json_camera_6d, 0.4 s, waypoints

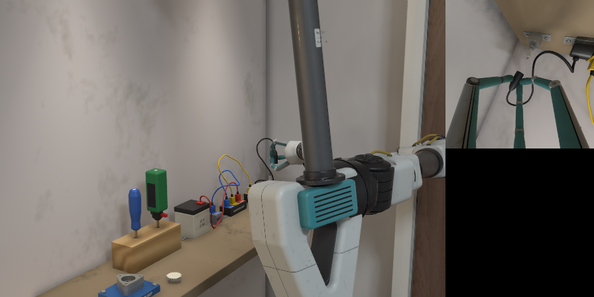R 176 32 1942, -39 12 91, -92 0 -40, 9, tips 0 -22 198, 5 3 196, -5 2 196. Base. Camera 590, -2 -98 -22
{"arm": {"position": [0.176, 0.032, 1.942], "rotation": [0.047, 0.993, -0.106, -0.918, 0.001, -0.397], "gripper": 0.009, "thumb": [0.000, -0.022, 0.198], "index": [0.005, 0.003, 0.196], "middle": [-0.005, 0.002, 0.196]}, "base": [0.000, 0.000, 0.000]}

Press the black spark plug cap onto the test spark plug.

{"arm": {"position": [0.161, 0.058, 1.964], "rotation": [0.084, 0.995, 0.047, -0.909, 0.096, -0.406], "gripper": 0.015, "thumb": [0.000, 0.005, 0.188], "index": [-0.005, -0.019, 0.187], "middle": [0.002, -0.017, 0.189]}, "base": [0.000, 0.000, 0.000]}
